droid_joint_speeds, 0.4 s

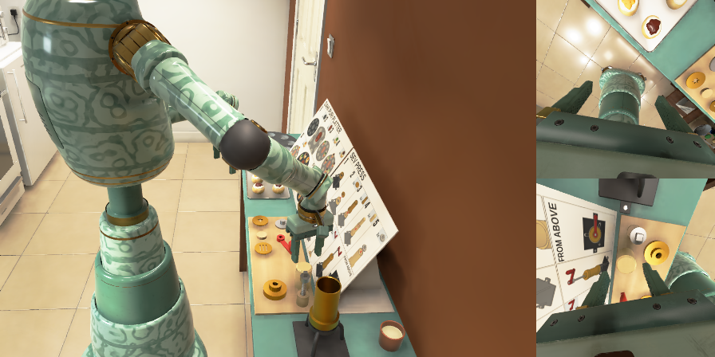R joints 38 70 -76 88 89 -63 133, 333 -470 122, -1 0 -100, -100 8 1, 58. L joints 12 -5 -34 92 50 -131 82, 347 35 142, 0 0 -100, 0 -100 0, 110. Torso joints 528. Base. Camera -252 -1186 881, 46 73 -51, 86 -51 4

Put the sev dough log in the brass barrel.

[-0.02, -0.05, 0.00, -0.05, -0.03, 0.04, -0.06, 0.47, 0.00, 0.00, 0.00, 0.00, 0.00, 0.00, 0.00, 0.00, 0.000, 0.000, 0.000, 0.000]
